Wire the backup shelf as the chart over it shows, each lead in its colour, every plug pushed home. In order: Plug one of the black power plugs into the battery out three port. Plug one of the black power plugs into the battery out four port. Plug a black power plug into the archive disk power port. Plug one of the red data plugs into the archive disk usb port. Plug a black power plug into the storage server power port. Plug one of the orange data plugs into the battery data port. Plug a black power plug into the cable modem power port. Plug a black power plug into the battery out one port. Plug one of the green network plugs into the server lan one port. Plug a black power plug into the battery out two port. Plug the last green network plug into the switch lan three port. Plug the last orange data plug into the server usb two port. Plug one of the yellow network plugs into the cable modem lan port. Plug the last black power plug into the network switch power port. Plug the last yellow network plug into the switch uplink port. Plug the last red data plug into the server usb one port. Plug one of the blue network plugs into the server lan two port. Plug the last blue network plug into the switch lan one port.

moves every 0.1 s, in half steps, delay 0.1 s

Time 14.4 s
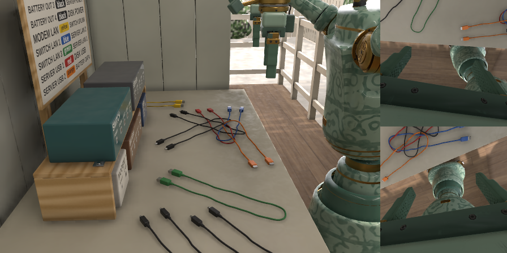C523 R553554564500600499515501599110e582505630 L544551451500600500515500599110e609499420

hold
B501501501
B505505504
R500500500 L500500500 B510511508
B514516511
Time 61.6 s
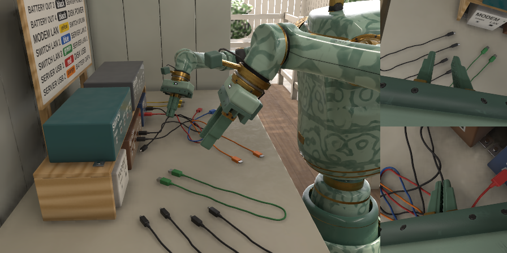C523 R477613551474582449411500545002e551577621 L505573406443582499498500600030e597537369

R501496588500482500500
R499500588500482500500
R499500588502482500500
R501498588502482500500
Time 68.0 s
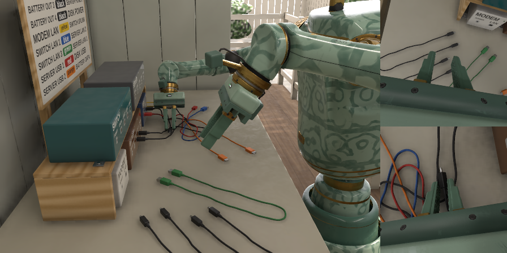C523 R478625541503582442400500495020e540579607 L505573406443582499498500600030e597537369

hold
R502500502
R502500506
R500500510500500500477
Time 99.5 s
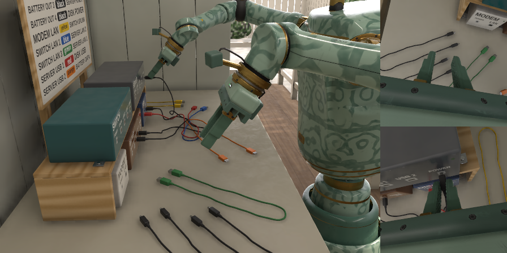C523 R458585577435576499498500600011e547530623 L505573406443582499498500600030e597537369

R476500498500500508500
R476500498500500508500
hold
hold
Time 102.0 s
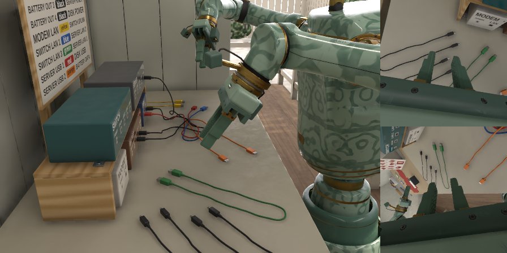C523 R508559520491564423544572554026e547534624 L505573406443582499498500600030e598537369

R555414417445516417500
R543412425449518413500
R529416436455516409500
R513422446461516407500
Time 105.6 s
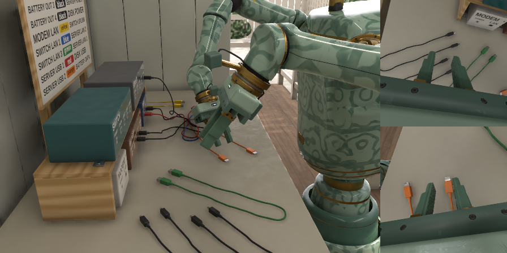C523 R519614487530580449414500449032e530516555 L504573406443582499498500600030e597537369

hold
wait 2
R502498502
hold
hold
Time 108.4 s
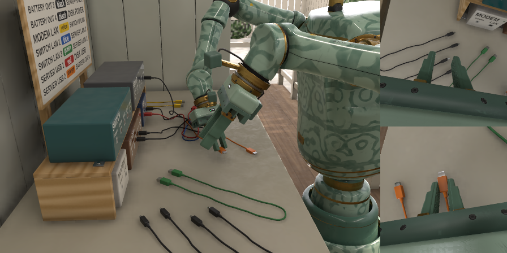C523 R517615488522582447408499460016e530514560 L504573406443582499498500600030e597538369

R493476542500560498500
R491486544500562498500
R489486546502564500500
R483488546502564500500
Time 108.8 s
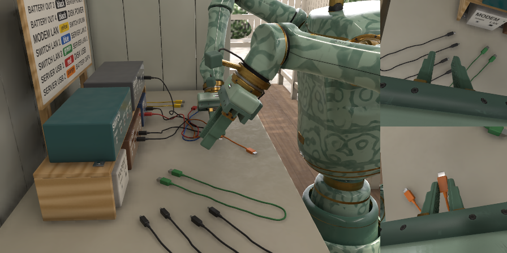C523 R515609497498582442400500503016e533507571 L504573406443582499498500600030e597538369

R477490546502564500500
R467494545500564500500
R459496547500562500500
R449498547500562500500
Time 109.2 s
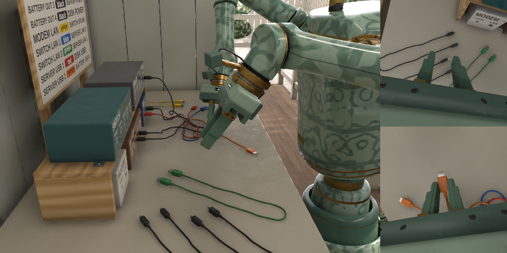C523 R509608507472582450413501549016e534506579 L505573406443582499498500600030e597538369

R441500547502564500500e496510516
R433502545502566500500e488528522
R427504547500564500500e484542528
R421506549500564502500e480554530
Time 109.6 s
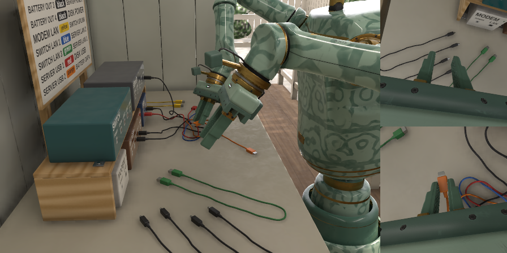C523 R497608517453582468444501583016e532511584 L505573406443582499498500600030e597538369

R419508547500564502500e478560524
R421510543500560502500e476560512
R421516539500550502500e480560508
R426522525500534502500e480568504
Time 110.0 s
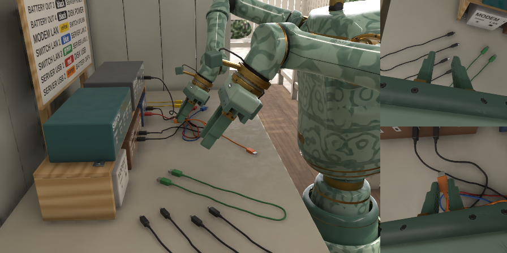C523 R481610527444582491486501599016e528523588 L505573406443582499498500600030e597537369

R432528513500520500500e482562496
R442526505
R454522499500502502500
R474512498
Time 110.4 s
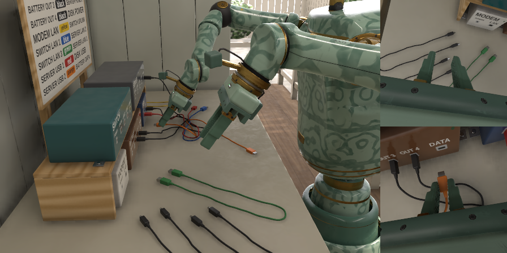C523 R467616530443582499499501600016e525533586 L504573406443582499498500600030e597537369

R492504498
hold
hold
R488498506e500512508
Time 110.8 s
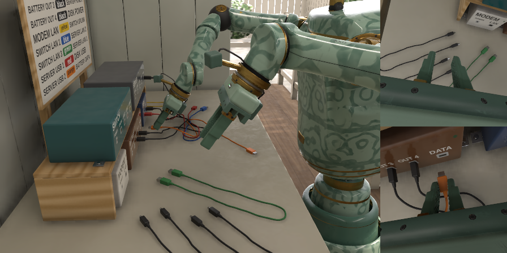C523 R465617530443582499499501600016e525534586 L505573406443582499498500600030e597537369

R476496512e502520518
R474496512e500520512
R480496508
R482498502
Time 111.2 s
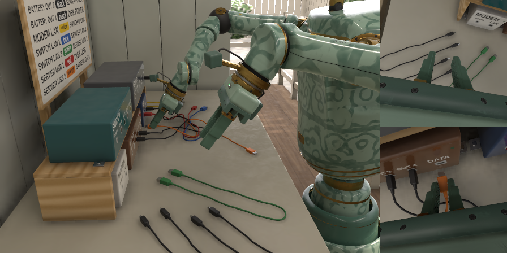C523 R461617532443582499499501600016e525537588 L504573406443582499498500600030e597538369

R482498500
R484498500
R486498500
hold
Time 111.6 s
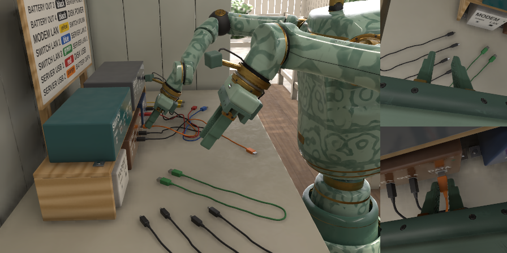C523 R458617532443582499499501600016e524538587 L505573406443582499498500600030e597537369

hold
hold
R484498500
R476500500
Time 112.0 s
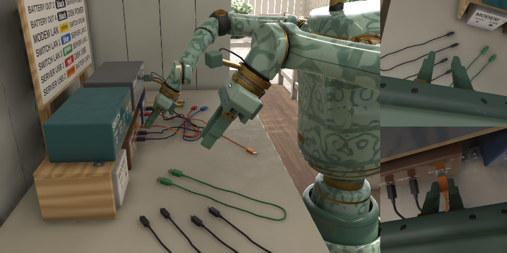C523 R457617532444583499499501600016e524539586 L505573406443582499498500600030e597537369

R476500500
R480500500
hold
hold
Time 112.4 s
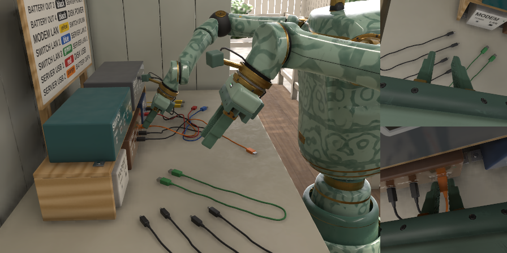C523 R456617532444583499499501600016e524539585 L505573406443582499498500600030e597537369

hold
R492498500 L494514502500512500500e502506500
R500498498500500504512 L490530506500524500500e506514498
R502498498 L488544508500538500500e504508500
R506498500 L488556512500550500497
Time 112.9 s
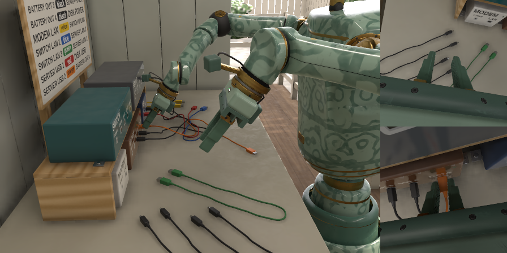C523 R456617532443582499499500600028e524539586 L503577407443582505510500599030e598539369

R520480502 L488562514500558500500
R540464501 L488564514500560500500
R566452499500500502500 L490566512500560500500
R588450505500500504500e521446534 L490566512500558500500
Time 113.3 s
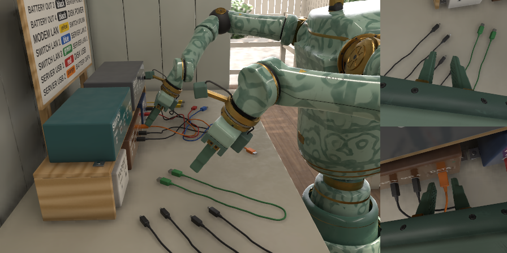C523 R462612532443582499499501600028e526533590 L501591410451582528550500587027e595548369

R590448525e529442544 L492568512500556500500
R577448549502500502500 L494568512500552500500
R557452575 L496562508500534500500
R541454593 L498546504500514500500
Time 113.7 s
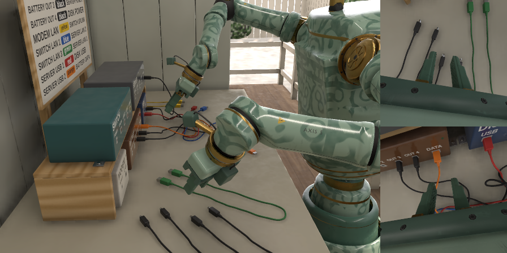C523 R478601538440580499498500600028e534523603 L499605412465582546579499561027e588565372

R534458601 L502526502
R532458601e578504601 L502508500498500500500
R530458600e584520597 L502500500
R530458602
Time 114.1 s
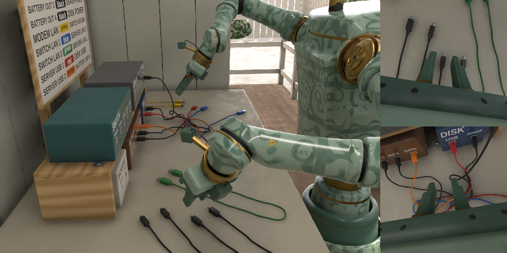C523 R486591562441581498498501600028e550524624 L498610412467582547581500558027e588567372

R530458602502500500500
R530456600
R530456600e601554564
R530458602502502500503e599558552
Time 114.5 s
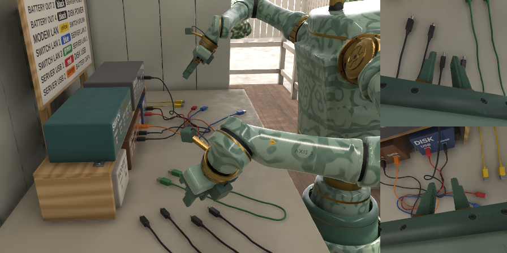C523 R492583580441581498498501600028e571532639 L499610412467582547581500558027e588566372

R530460603502502500500e593552538
R528458596
R525466578
R517478558
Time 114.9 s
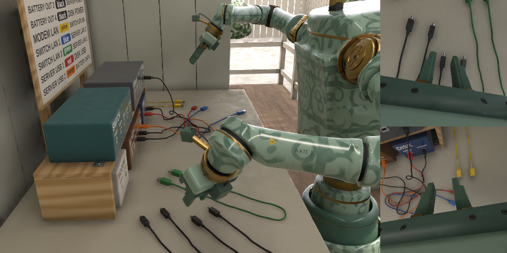C523 R498575600441581498498501600031e588542645 L499610412467582546581500559027e588566372

R507488532
hold
hold
hold
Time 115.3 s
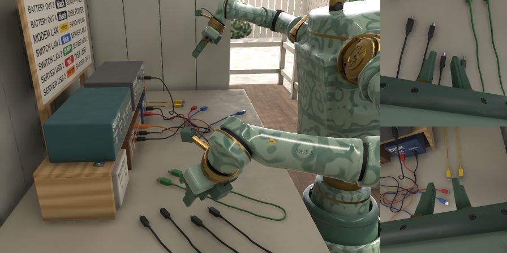C523 R500573606441581498498501600031e591544646 L499610412467582546581500559027e588566372

L504520500500498500500
L508540500500494502500
L510548502500494502500
R502498500 L508540500500494500500
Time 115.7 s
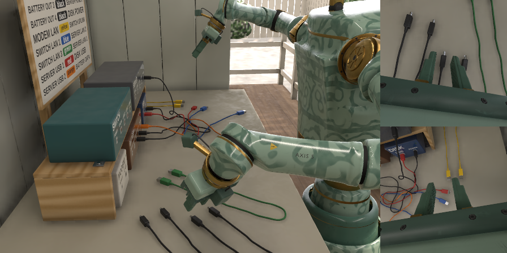C523 R500573606441581499498501600031e591544646 L499615412465582546579500561027e590567372

L504524500500496500500
L502508500
hold
hold
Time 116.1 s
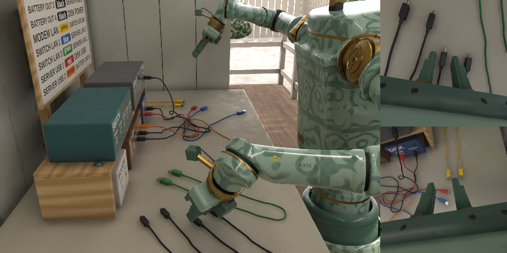C523 R500573606441581499498501600031e591544646 L500620413464582545578500562027e591568372

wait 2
L504510498
L506520496
L504522498
L502516500
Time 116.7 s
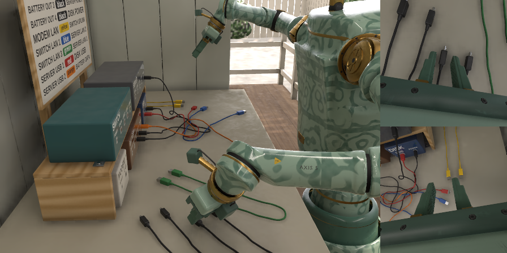C523 R500573606441581499498501600031e591544646 L501622412464582545578500562027e591569373

L500512500
L500508500
L500506500
hold
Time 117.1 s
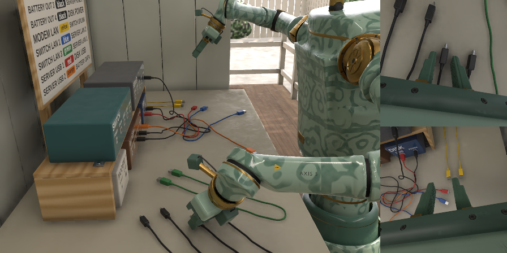C523 R500573606441581499498501600031e591544646 L501624412464582545578500562027e591570373

hold
L502506500498500498473
hold
hold
hold
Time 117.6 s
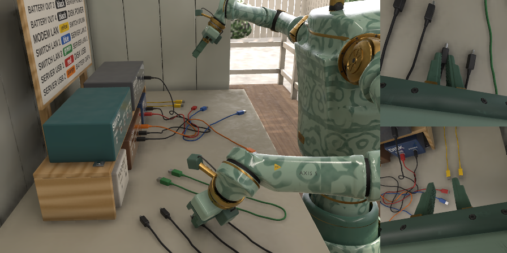C523 R500573606441581499498501600031e591544646 L501624412465582545578500562011e591570373

hold
hold
L500476500
L498444504500498500500
L486416514500488502500
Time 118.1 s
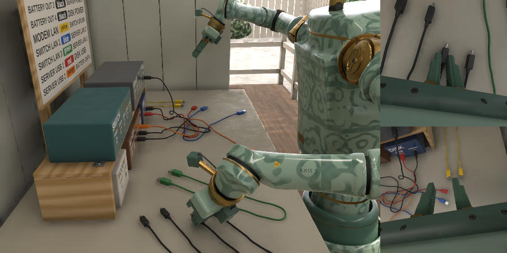C523 R500573606441581499498501600031e591544646 L500617413464582544577500564011e591567372

L472408528500476500500
L455416541500460500500
L443434551500448500500
L437472559502440500500
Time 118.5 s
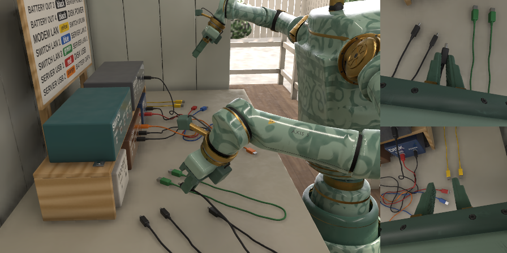C523 R500573606441581499498500600031e591544646 L492602420454583533559500581011e584568374

L433506563500436502500
L435540565500436502500
L439556561500440502500
L445560551500450502500
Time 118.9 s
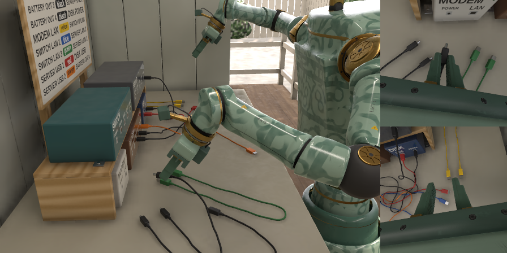C523 R500573606441581499498500600031e591544646 L478608433444582510518500598011e566581386

L449554539500462500500
L454544523500478500500
L460530509500490500500
L476518502
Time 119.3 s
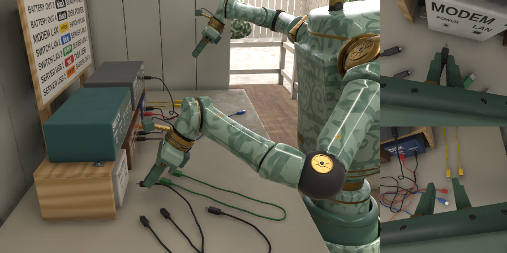C523 R500573606441581499498500600031e591544646 L468616439443582499499500600011e557587397

hold
hold
hold
hold
hold
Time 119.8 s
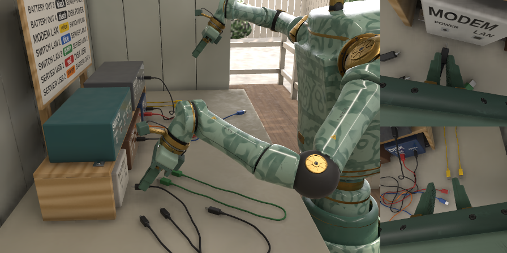C523 R500573606441581499498501600031e591544646 L467617439443582499499500600011e556588398

L490496492
L480490486
L476490490
L478496496
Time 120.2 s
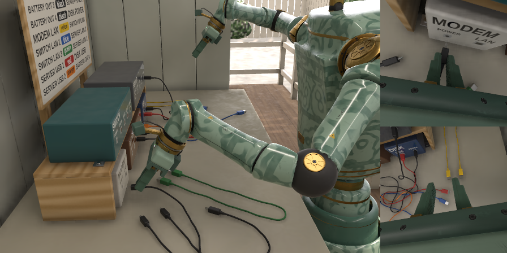C523 R500573606441581499498501600031e591544646 L463616437443582500499500600011e555587399

L480500498
L482498500
hold
L488502498
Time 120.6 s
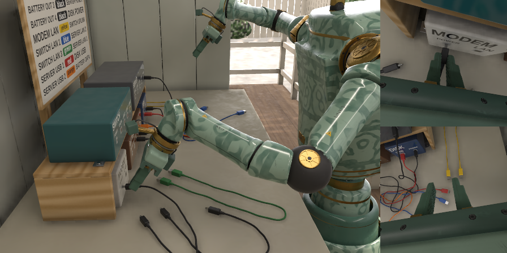C523 R500573606441581499498501600031e591544646 L461615437443582499499500600011e553586401

hold
hold
L486502498
L478502498
L476502498
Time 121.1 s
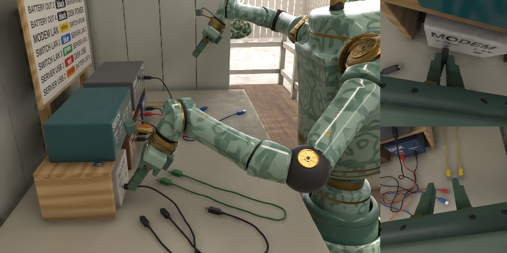C523 R500573606441581499498501600031e591544646 L459615437444583500499500600011e552586401

L480502498
hold
hold
hold
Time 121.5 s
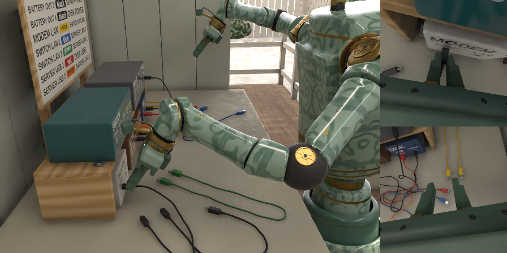C523 R501572606441581499498501600031e591544646 L459615437444583500499500600011e551586402

L492500498
L500500498500500504512
L502500498
hold
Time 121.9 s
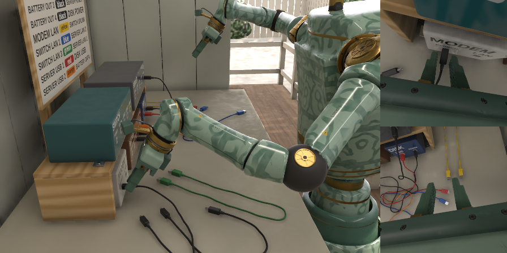C523 R500573606441581499498501600031e591544646 L459616437443582500499500600023e552586401

hold
L504496500
L518484500
L536470501
